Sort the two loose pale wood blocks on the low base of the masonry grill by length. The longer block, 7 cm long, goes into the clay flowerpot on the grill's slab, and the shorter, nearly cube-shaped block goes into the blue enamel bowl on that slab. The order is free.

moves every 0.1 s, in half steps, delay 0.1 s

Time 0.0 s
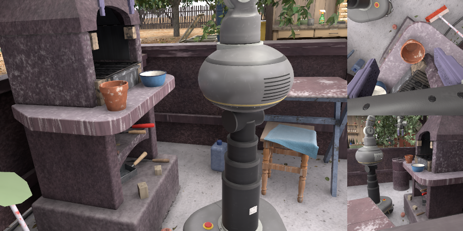C520 R450502512500600500411500454094e526404514

hold
R502502507502496501500
R502508516505492504500
R504516534510486508500
R506524552515478512500
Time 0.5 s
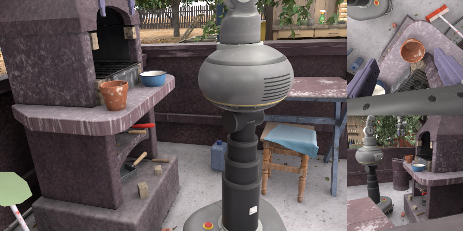C520 R450502514499600502413500451094e526404514

R508534567518470515500
R508542580521466519500
R509548587520464521500
R510552592521464523500
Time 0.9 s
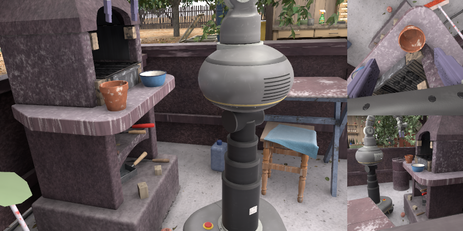C520 R452509525489599511422498437094e528403515

R513558595520464525500
R516564598520464527500
R519574602520464527500
R521582602520466527500
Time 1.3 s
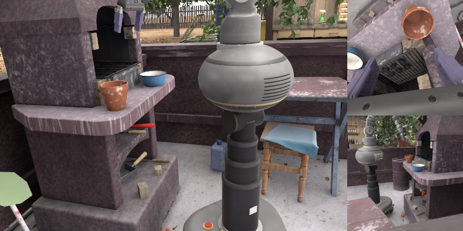C520 R454519542472594518438496422094e529403518

R524590599518470526500
R528596594516476525500
R535600588515482523500
R541604584514488520500
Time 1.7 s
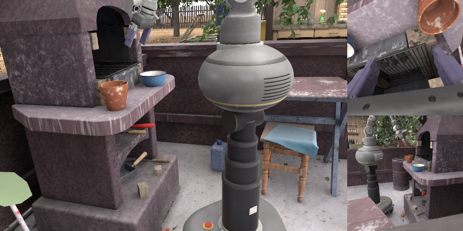C520 R457534558455587520453496412094e519407523

R544610575513492516500
R549614568512498513500
R552618559510504512500
R555620551509508510500e392644564
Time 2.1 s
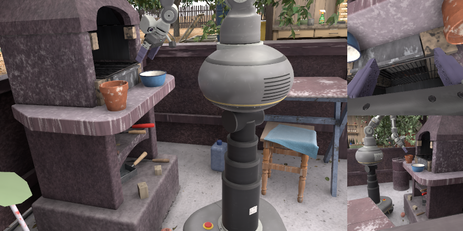C520 R465553570446581524457498410094e499422531

R558624544507514509500e404654560
R558626539506516507500e420662557
R558628533507520505500
R555628530505522504500
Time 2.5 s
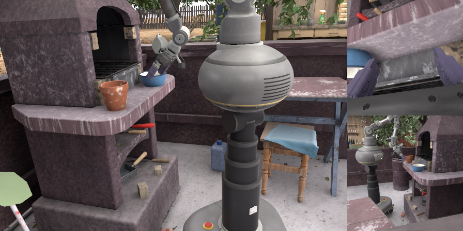C520 R474574578444577531451499413094e482447541

R552630526506524502500
R546634524504526501500e478656534
R538636523504526501500e490650531
R528638522503528503500
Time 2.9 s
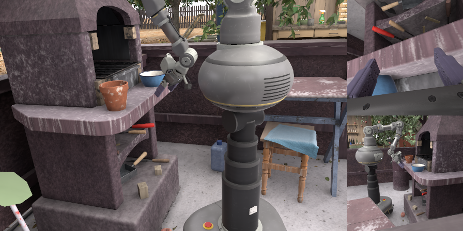C520 R482597583448575541439501421094e475474550

R517638524503530503500e507636516
R504638523501530503500e510624506
R489636524501532503500
R475634525501534503500
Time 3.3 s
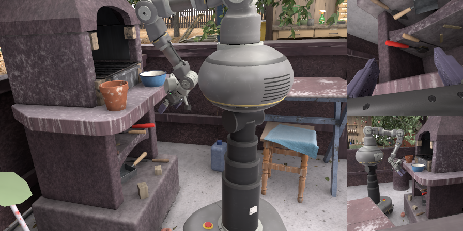C520 R485620587454573550427501432094e476498553

R463626524503536503500
R455616523503536503500
R454594519501532503500
R459570512501526503500
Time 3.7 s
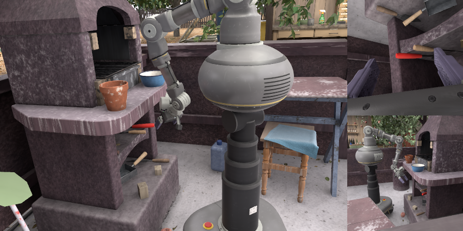C520 R479642592464571561414500449094e480516552

R470542506500518500500
R482520502
hold
hold
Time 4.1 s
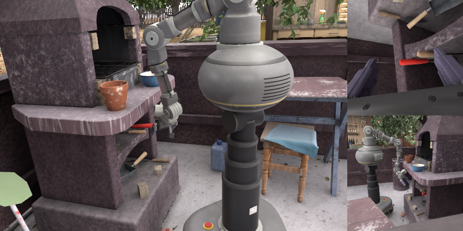C520 R475649593470571564409500458094e481524550

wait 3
R500502500
R500508500e499510497
R500520500e499522497
R500532500e499534497
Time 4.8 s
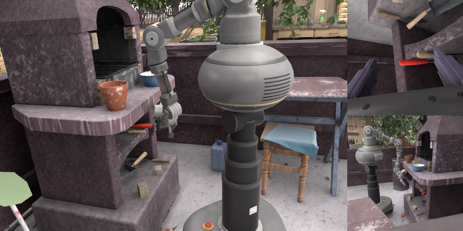C520 R475650593470571564409500458094e481525550

R500544500e501544498
R500554500e503554499
R502560501e504562500
R502558501e503560499
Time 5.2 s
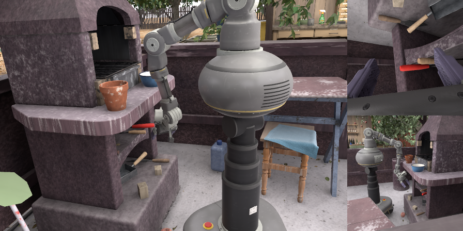C520 R475656593470571564409500458094e482531549

R500552500e500554500
R500554500e500554500
R500554500e500556500
R500552500e500554500
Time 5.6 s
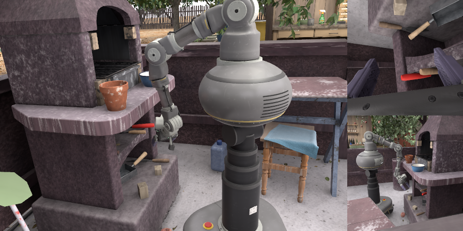C520 R475667593470571564409500458094e482541549

R500552500e500552500
R500550500e500552500
R500550500e500552500
R500550500e500552500
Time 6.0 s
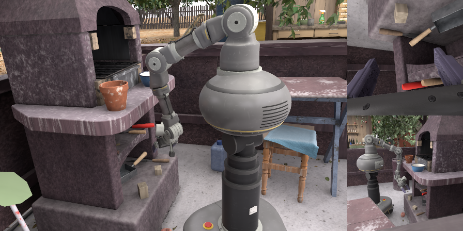C520 R475676593470571564409500458094e482550549

R500550500e500552500
R500550500e500550500
R500546500e499548502
R500548500e500550500
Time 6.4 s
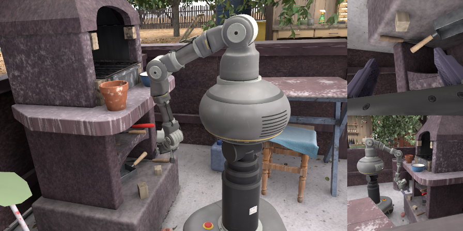C520 R475684593470571564409500458094e482559549

R500548500e500550500
R500550500e500550500
R500548500e500550500
R500548500e500548500
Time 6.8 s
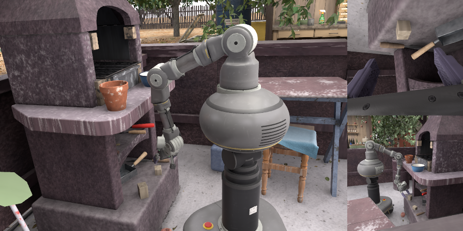C520 R475692593470571564409500458094e482567549

R500548500e500550500
R500550500e500550500
R501548498e499550502
R501546498e499548502
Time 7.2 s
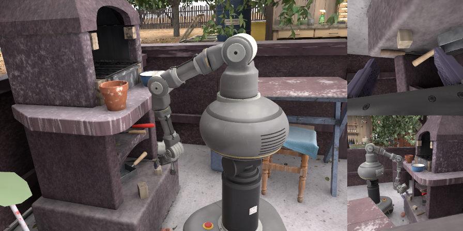C520 R475701593470571564409500458094e482576549

R500542500e497544501
R500534500e496536500
R500524500e496526500
hold
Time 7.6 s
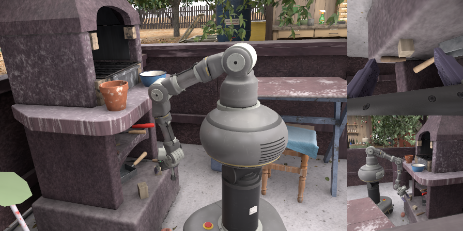C520 R475709593470571564409500458094e482583549

hold
hold
R495506513498502499500
R489514528494504498500
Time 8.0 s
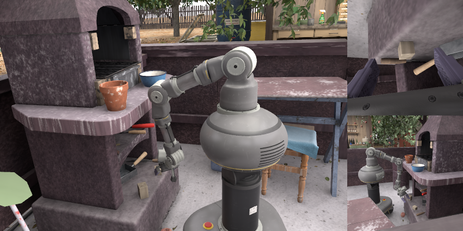C520 R475710593470571564409500458094e481585549

R479524550491508496500
R470532566487510495500
R464538583483512494500
R462542588481514493500
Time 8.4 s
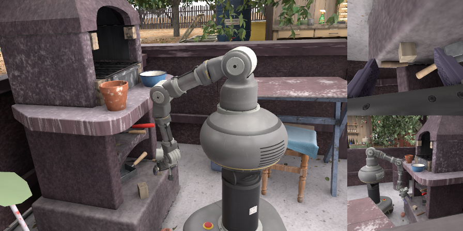C520 R472714600474574562408500461094e484586553

R463544584482512495500
R470546572486510497500
R476542551492504499500
R482538530e554556521
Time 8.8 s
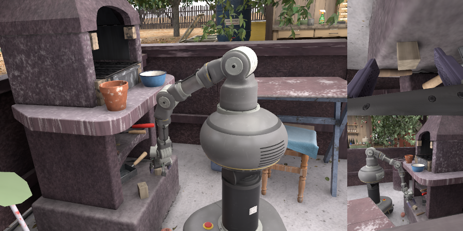C520 R466721615481581556405500468094e490594556

R489524517e551532535
Re537514533
R497500507500500500500
R499500502
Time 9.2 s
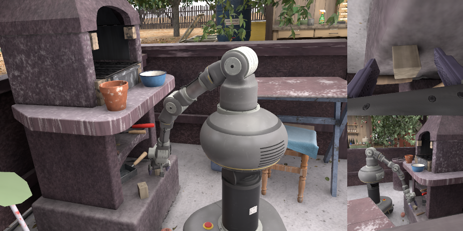C520 R464726619482582555405500469094e497601560

hold
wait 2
R500500500500500500460
R500500500500500500460
R500500500500500500460
